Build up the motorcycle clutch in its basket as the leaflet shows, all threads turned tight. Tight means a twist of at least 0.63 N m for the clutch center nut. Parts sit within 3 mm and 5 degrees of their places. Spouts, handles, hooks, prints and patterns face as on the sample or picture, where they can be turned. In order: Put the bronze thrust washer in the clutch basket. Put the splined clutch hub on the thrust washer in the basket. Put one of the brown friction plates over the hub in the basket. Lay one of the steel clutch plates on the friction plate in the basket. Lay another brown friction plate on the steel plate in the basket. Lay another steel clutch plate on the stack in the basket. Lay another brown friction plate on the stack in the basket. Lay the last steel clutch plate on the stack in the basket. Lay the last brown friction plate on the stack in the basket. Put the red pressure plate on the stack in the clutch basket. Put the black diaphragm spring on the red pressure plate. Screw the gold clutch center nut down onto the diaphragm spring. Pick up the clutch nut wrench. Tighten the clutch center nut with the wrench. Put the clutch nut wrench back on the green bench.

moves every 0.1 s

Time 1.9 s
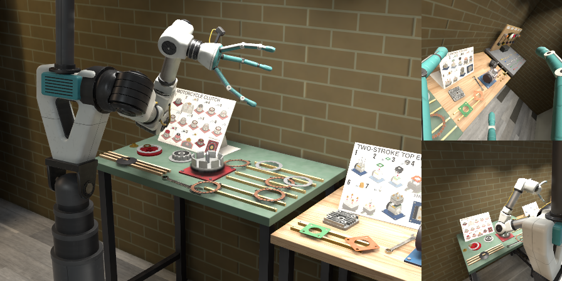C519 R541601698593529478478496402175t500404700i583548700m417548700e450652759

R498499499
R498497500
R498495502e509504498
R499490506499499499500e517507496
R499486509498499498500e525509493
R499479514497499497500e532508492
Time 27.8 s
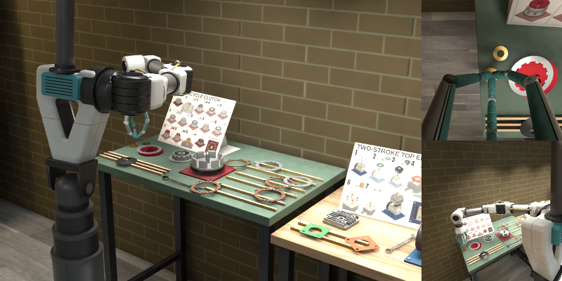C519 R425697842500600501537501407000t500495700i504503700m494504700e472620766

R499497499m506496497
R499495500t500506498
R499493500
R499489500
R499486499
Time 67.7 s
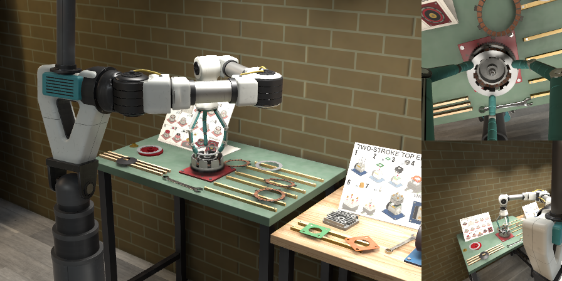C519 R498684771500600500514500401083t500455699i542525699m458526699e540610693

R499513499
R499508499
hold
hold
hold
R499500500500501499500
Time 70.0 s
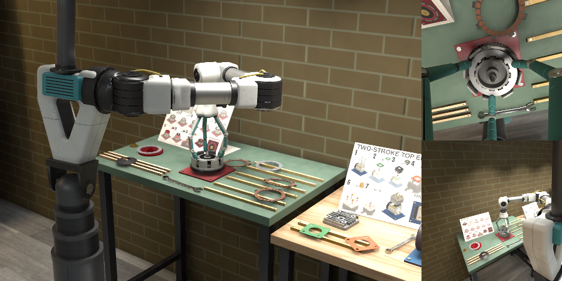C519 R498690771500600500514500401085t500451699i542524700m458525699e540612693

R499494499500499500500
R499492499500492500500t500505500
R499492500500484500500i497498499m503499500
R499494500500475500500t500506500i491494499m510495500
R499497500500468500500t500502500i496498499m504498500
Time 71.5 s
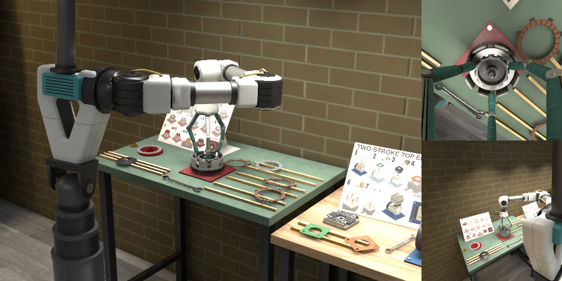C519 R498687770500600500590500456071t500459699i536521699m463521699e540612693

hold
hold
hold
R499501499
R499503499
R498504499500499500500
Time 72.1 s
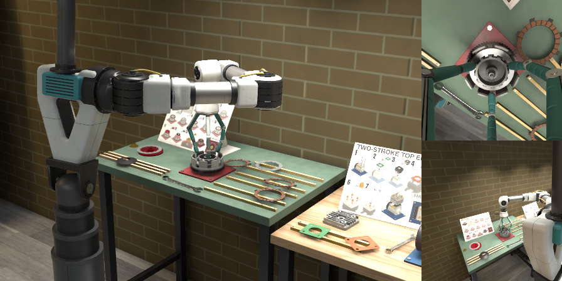C519 R498688770500600500590500456071t500459699i536521699m463521699e540612692

R498503499500498500500
R498501499500496500500
R498500499500495500500
R499500499500498500500
R499500499500501500500
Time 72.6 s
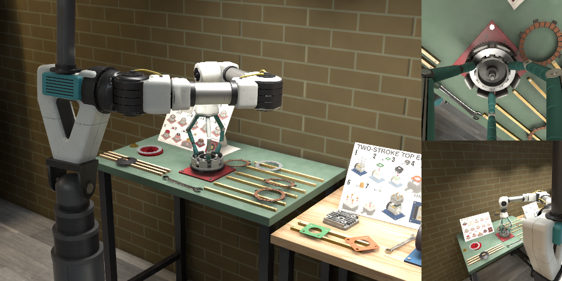C519 R498689770500600500592500461071t500459699i536521699m463521699e540612692

R499499499500505500500
R499499500500506500500
R498499500500507500500
R499498500500505500500
R499495500
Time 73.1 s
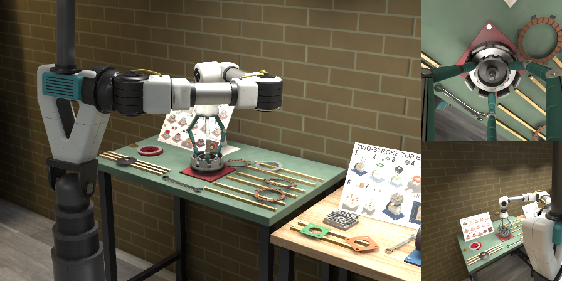C519 R498689770500600500589500454071t500459699i536521699m463521699e540613692

R499492500500502500500
R499493501
hold
R499498500
Re501497497
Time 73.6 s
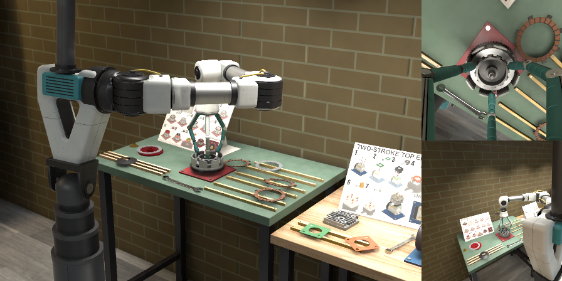C519 R498687770500600500588500452071t500459699i536521699m463521699e540612692

hold
hold
hold
hold
R499495500
R499490499501500499500t500496500i502502500m498501500
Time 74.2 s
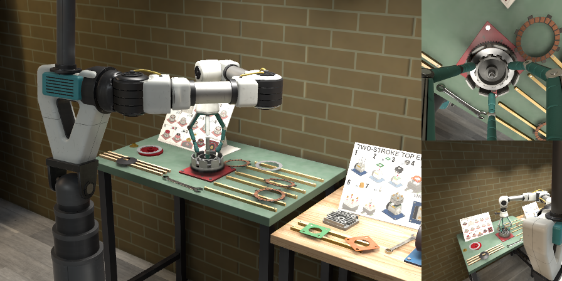C519 R498687770499600500588500452071t500459699i536521699m463521699e540611692

R499485498503500497500t500491500i507505500m493504500
R500482494506501494500t500488500i510506500m490506500
R505482487510504489500
R512484477514507485500m496502500
R522487464516511483500
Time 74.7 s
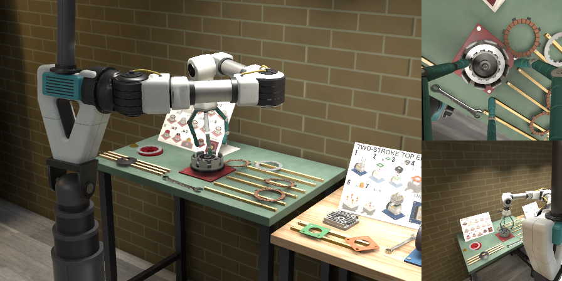C519 R502680766513598512585495447095t500446699i546527699m454527699e541608686

R531489453517515485500
R540493445514518490500
R546498440512520496500
R549504438508520501500
R551509437507521504500
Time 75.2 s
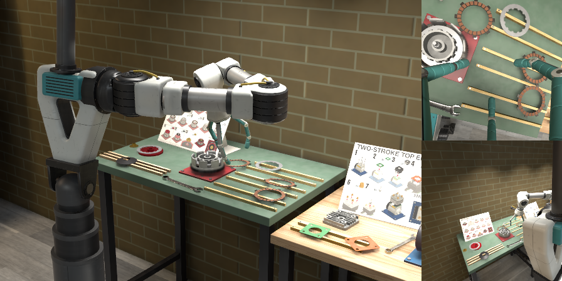C519 R521679744527593525568500426095t500446699i546527699m453527699e539608649

R551513437505521506500
R551516438503521507500e460501419
R549520442498520511500e467502443
R546523449493518515500
R539525459489515518500
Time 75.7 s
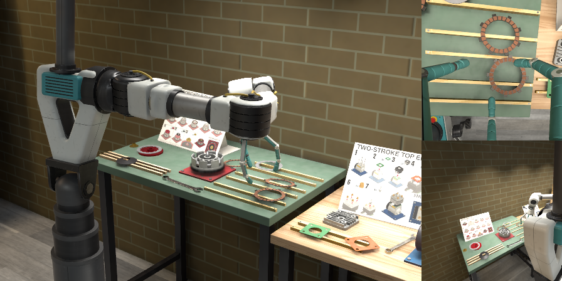C519 R542688719519597516543507410095t500446699i546527699m453527699e525609619

R531524470487511519500
R520519482488507515500
R511513491490504511500
R504506496494502506500
hold
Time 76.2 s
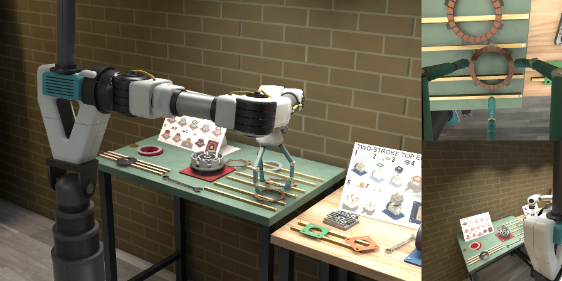C519 R548695711501600501534501406095t500446699i546527699m453527699e528609624

hold
hold
hold
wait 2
R498498501
hold
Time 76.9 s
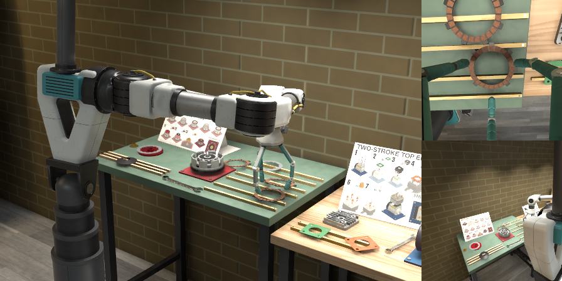C519 R548695711501600501534501406095t500446699i546527699m453527699e529609624

hold
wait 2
R499503499
R499508499
R499513499
R499515499
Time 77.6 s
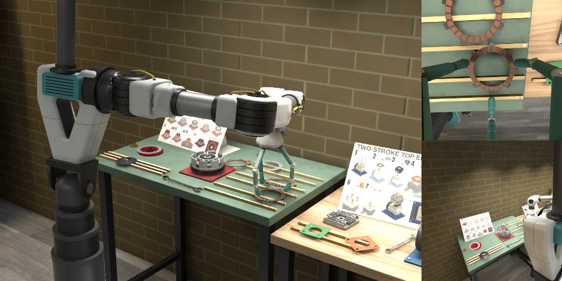C519 R548697711501600501534501406095t500446699i546527699m453527699e529609625

R499513500
R499510499
hold
hold
hold
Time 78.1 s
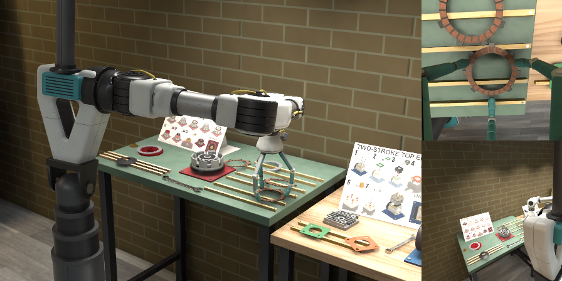C519 R548701711501600501534500406095t500446699i546527699m453527699e529609625

Rt500506500i496498500m505497500
hold
Ri495497500
R499501500t500500501
Ri500500501m501500501
Rt500505500i494497500m506497500
Rt500510499i488493499m512493500
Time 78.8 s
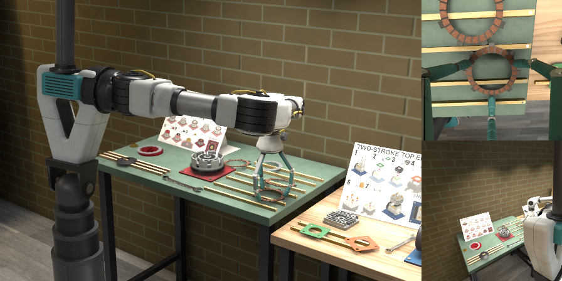C519 R548701711501600501534500406089t500450700i545526699m456525699e529609625

Rt500513498i484491498m516491498
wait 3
Rm516490499
hold
R499500499
R499498499
R499496499
R499492500
R499487500
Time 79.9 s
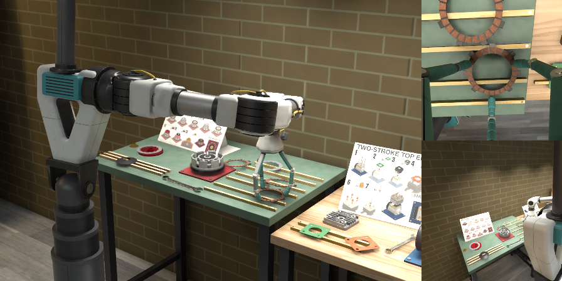C519 R548701711501600501534500406089t500451699i544526699m455526700e529609625

R498484500
R498484499
R498487500
R499492500
hold
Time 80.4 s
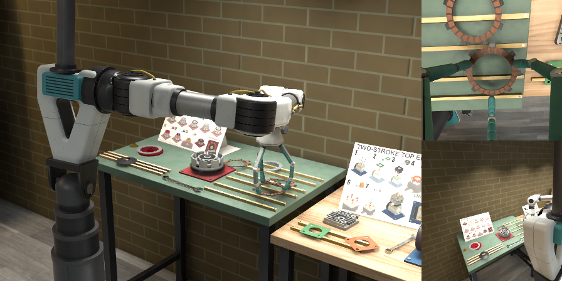C519 R548695711501600501534501406089t500451699i544526699m455526700e529609624

hold
hold
R496493501503501497500
R493486503506500494500
R485474510510500488500
R477465518513499484500e487502481
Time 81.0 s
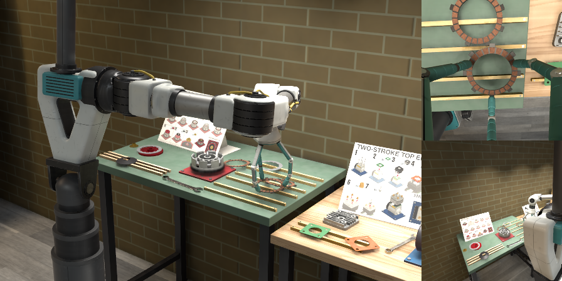C519 R547692713507600506534504406089t500451699i544526699m455526700e526608621

R465460532514499482500e494503491
R455460543514499484500
R447468554510499488500
R444477561506499493500
R443487564502498497500
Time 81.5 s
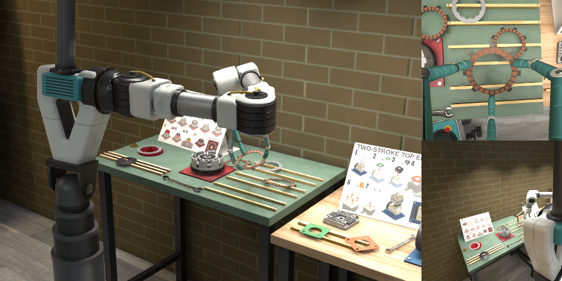C519 R530677732527593523537512408089t500451699i544526699m455526700e531608629

R443494565e535495594
R442499564498498502500e527493601
R445501564495498505500e517495604
R450504560491498511500e507499595
R457507553487499516500e499504583
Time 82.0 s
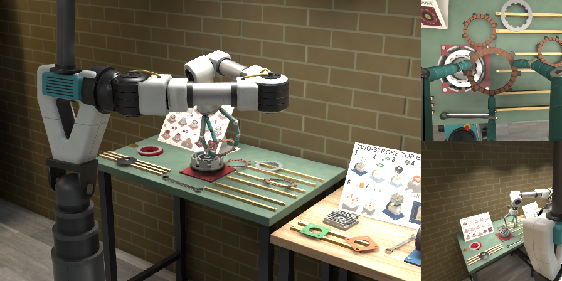C519 R507677759523595519539510408089t500451699i544526699m455526700e542606673

R468510541485499518500
R479512529486499518500
R489516516489499513500
R495518507494500508500
R498517502497500504500
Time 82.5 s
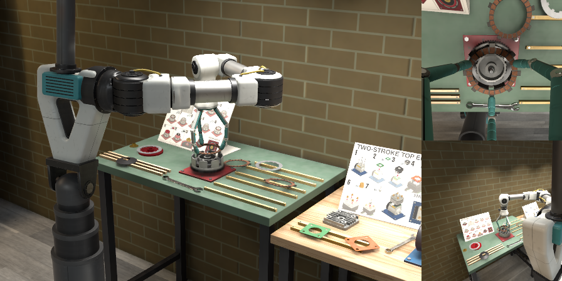C519 R497683770501600501538500408089t500451699i544526699m455526700e540610692

R498514500
R499508499
hold
R499500500501500499500
hold
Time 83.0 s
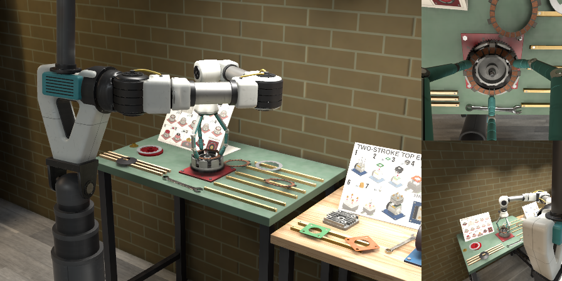C519 R497687770499600500538500408089t500451699i544526699m455526700e540612692

R498499500
hold
hold
R499501499
R499502499
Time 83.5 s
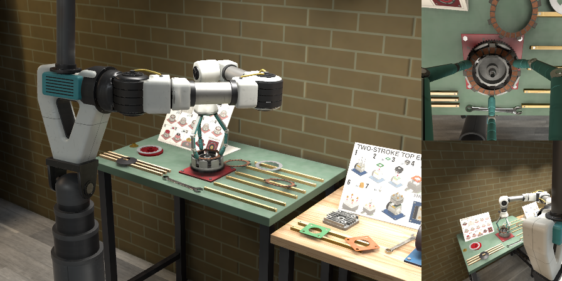C519 R497688770500600500538500408089t500451699i544526699m455526700e540612692

R499504499
hold
hold
R499500500t500510499i486491498m515491498
Rt500505500i492495499m509495499
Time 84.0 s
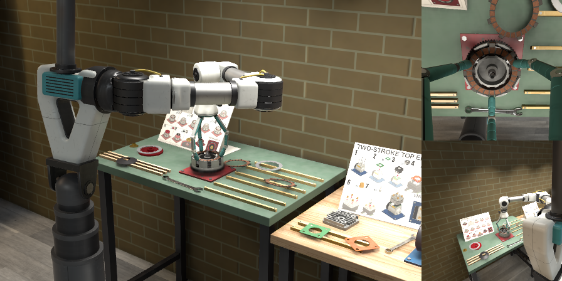C519 R497689770500600500538500408089t500451699i544526699m455526699e540612692

Rt500499501i498499500m502499500
Rt500497501i501501500m499501500
Rt500497500i501501500
Rt500497500
Rt500497500
Rt500497500
hold
Rt500496500
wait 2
R498494500t500496500
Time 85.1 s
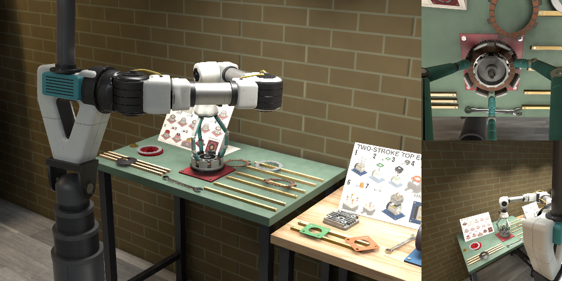C519 R497689769500600500538500408091t500449699i545526699m455526699e540613692

R498489500
R499482500502500498500t500496500
R500479499504501496500t500502500i499499500m501499500
R506479498510503491500t500505500i494497500m506497500
R514482498516507488500t500502500i499499500m501499500
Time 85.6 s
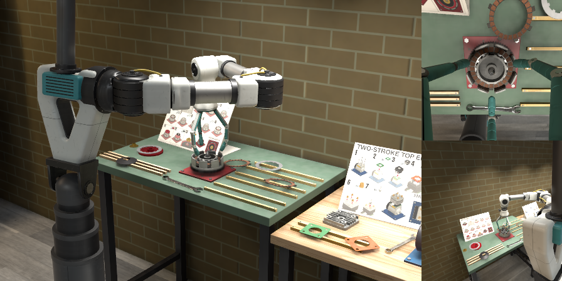C519 R498683770504600505537503407090t500448699i544525699m456525699e541610690

R527485499520512487500t500503500i497498500m503498500
R541489502521518489500t500501500i503501500m498501500
R556496505518523494500t500501500i502501500e502499456
R567503508514527500500t500499500
R574510510510529505500
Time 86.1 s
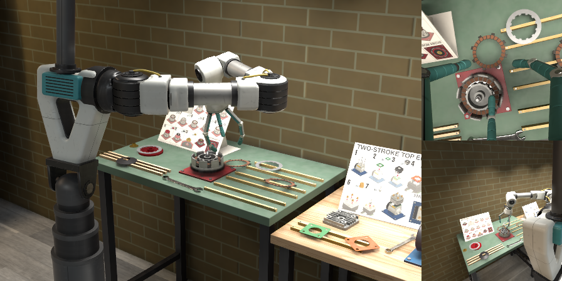C519 R517679773521594527514525404088t500450700i544525699m456525699e542609674

R576514511507530508500
R573520511501528511500
R568523511495526513500
R555526511488521516500
R543526510484517517500
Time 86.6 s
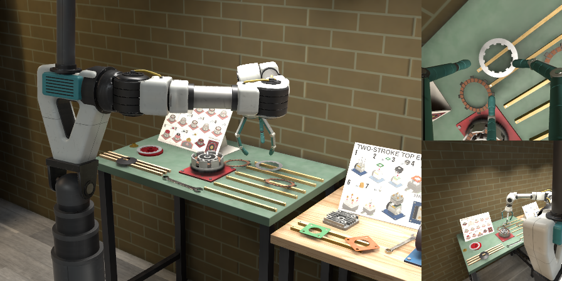C519 R547688777515597518471522407089t500449699i544525699m456525699e542612675

R526522507484510515500
R514515505487506511500
R505507501492502506500
R501502500
hold
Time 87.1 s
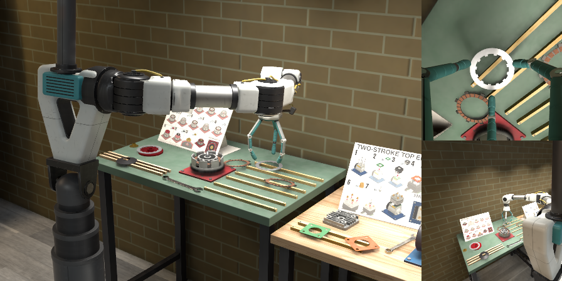C519 R554695778500600500461500408089t500449699i544525699m456525699e540615689

hold
hold
R499503499
R499508499
R499513499e500503502
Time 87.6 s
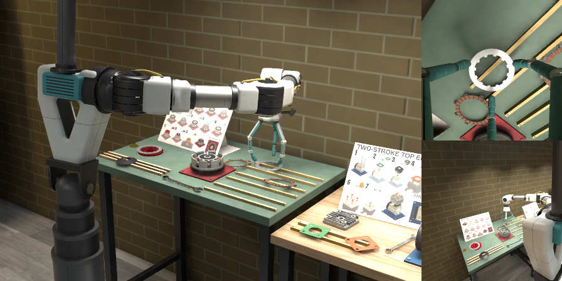C519 R554696778500600500461500408089t500449699i544525699m456525699e540616690

R499515500500501499500
R499512500
R498509500
hold
hold
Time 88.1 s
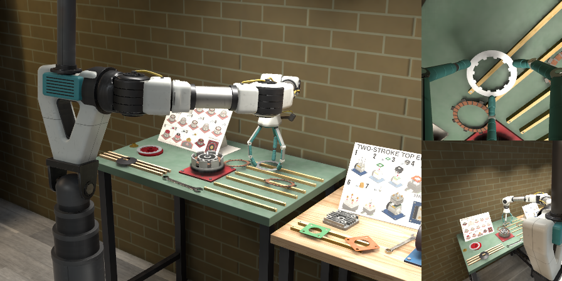C519 R554701778501600500460500408089t500449699i544525699m456525699e540617690

R499501499
Rt500505500i495498500m504497500
hold
Rt500505500
Rt500505500i496498500m504498500
Rt500505500i496498500m504498500
Rt500502500i498499500m502499500
Rt500506500i492495500m508495500
Rt500510499i487492499m514492499
Rt500512498i484490498m516491498
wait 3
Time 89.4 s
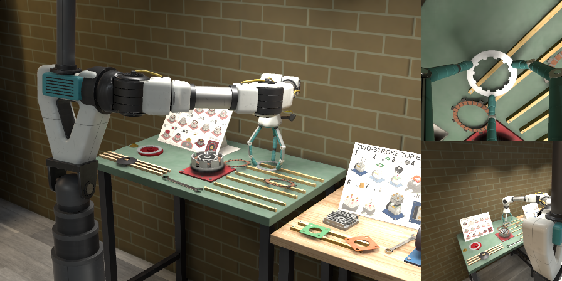C519 R554701778500600500460500408083t500453699i542524699m458524699e540617690

R499501499
R499500499
R499498499
R499497499
R499493499
R499487500
R498483500
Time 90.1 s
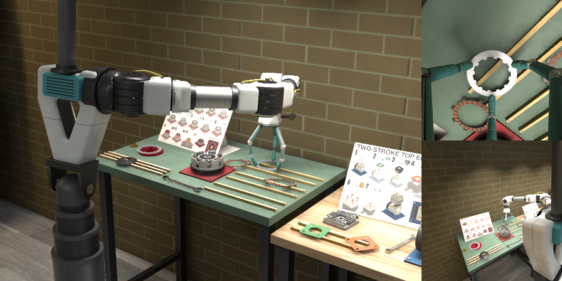C519 R554701778500600500460500408083t500454699i542525699m458524699e540616690

R498483500
R498487499
R499491500
hold
hold
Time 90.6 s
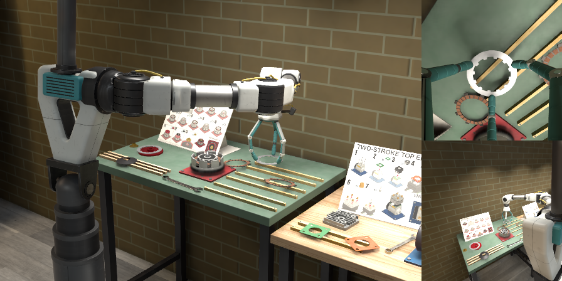C519 R554695778501600500460500408083t500454699i542525699m458524699e541615690

hold
R496491498503499497500
R492483497508497494500
R482470494514493488500
R470461492517488484500
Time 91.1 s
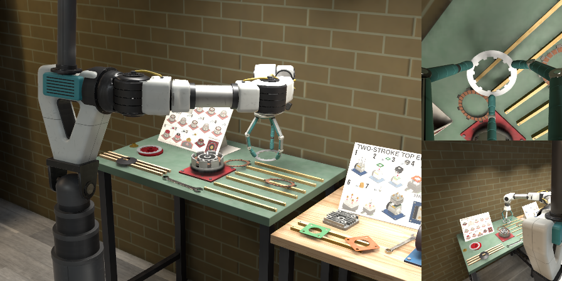C519 R552690778509599510465513407083t500454699i542525699m458524699e542613683

R454458491516480482500
R440460490511473483500
R428472490504467485500
R422483490497463487500e500492501
R420493490491462490500e500493518
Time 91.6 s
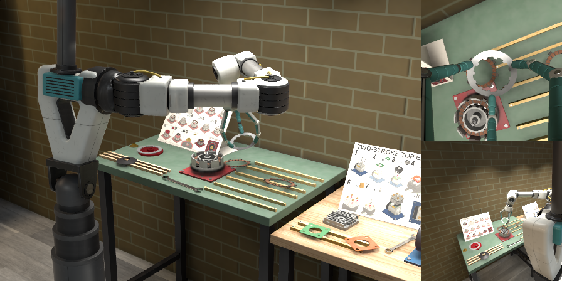C519 R526677775522593528511526404083t500454699i542525699m458524699e542609671

R422498491487463493500e500494529
R431503493483466500500e499497536
R442506495480471507500
R460510498478479512500
R474513500479486514500
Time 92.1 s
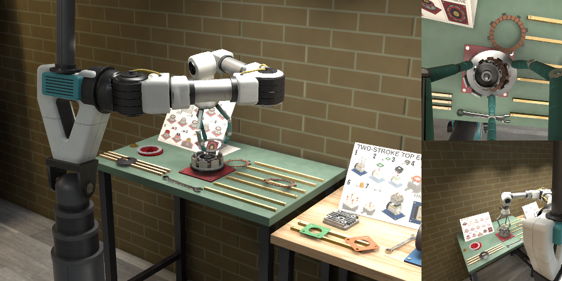C519 R500680771509599511551505414083t500454699i542525699m458524699e541607687

R486516501485492512500
R493518500491496508500
R497517499
R499513499
R499508500
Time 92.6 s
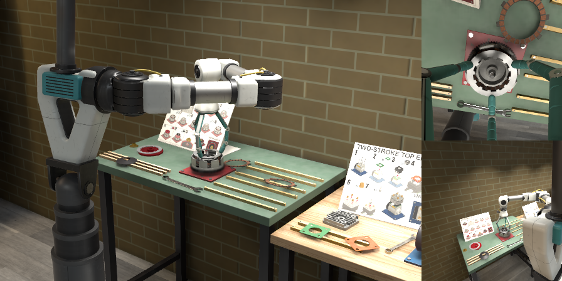C519 R498687770500600500555500417083t500454699i542525699m458524699e540611693

hold
hold
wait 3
R499499499500501499500
R499501499
R499502499
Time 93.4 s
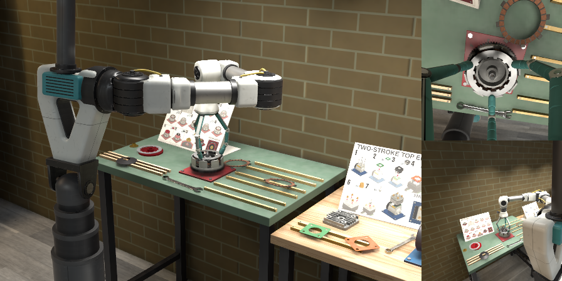C519 R498688771500600500555500416083t500454699i542525699m458524699e540611693

R499504499
R499504500
R499504500
hold
hold
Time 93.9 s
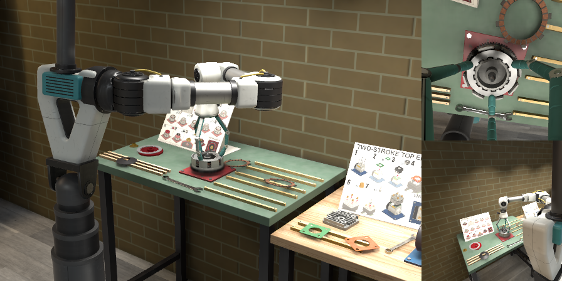C519 R498690771500600500555500416083t500454699i542525699m458524699e540612693

Rt500508499i488493499m512493499
Rt500502500i496497500m504497500
Rt500497500i501500500m499500500
hold
Rt500496501i501500500m498501500
Rm499501500
Rt500496501
Rt500495500m499501500
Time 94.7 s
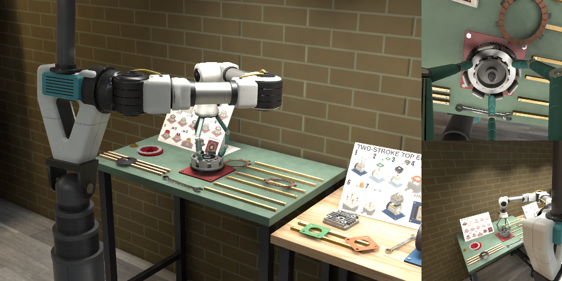C519 R498690770500600500554500416084t500453700i543525700m458524699e540612693

hold
Rt500494500
hold
Rt500494500
Rt500493500
Rm498501501
R498497500t500493500
R498492500
R498485500501500499500t500493500m498502500
R499478499502500498500
R502476496506501494500t500496500i504502500m497502500
